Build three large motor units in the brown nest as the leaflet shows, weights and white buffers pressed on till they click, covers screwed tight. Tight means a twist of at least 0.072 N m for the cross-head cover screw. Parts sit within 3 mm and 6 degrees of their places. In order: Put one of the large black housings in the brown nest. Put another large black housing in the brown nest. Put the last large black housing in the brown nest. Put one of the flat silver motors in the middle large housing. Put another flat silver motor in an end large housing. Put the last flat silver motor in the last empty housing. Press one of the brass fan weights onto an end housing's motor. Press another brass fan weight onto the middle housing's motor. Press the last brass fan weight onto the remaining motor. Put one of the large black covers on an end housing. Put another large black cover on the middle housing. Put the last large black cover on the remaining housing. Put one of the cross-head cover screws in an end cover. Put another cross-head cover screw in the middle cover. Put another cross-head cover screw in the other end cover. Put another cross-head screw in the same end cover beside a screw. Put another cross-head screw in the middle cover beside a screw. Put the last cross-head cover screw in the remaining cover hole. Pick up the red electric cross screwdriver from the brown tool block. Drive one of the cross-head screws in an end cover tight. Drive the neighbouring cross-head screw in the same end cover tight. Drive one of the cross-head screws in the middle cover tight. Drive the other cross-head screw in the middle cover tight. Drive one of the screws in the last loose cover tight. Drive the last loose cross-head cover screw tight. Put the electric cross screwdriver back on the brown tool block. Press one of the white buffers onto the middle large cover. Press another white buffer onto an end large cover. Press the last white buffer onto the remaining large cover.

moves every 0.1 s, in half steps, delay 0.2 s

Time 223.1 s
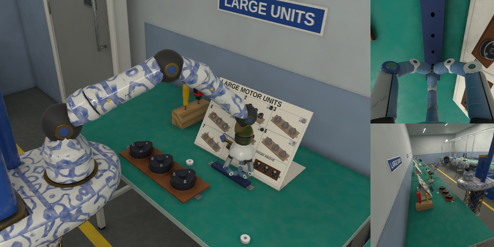C531 R552712511500600500598500520007t500488632i510506632m490506632e489600497

R425464524500514500500
R419476526500514502500
R417488526500514502500
R417494526500512502500
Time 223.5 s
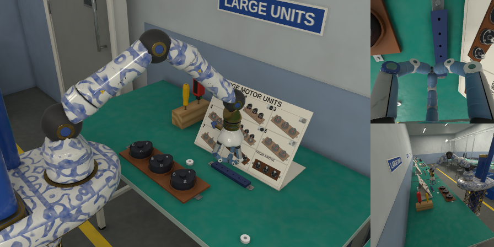C531 R541700515501600500600499509007t500488632i510506632m490506632e479586500

R415498526500510502500
R415498526498512502500
R415500526498512502500
R415500528500512502500
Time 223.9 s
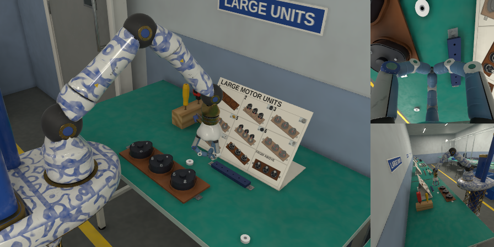C531 R525699520500600501600499501007t500488632i510506632m490506632e469577503

R417498526500510502500
R415498526500510502500
R415500528500512502500
R417500528500512500500
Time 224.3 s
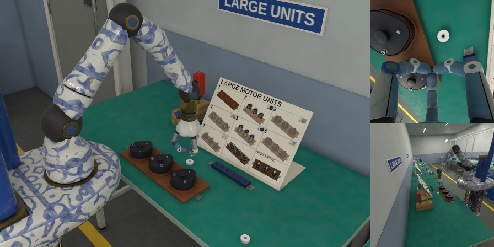C531 R507699526500600500600500492007t500488632i510506632m490506632e459571507

R417500526500512500500
R415500524500512502500
R417498526500510502500
R417500526498510502500
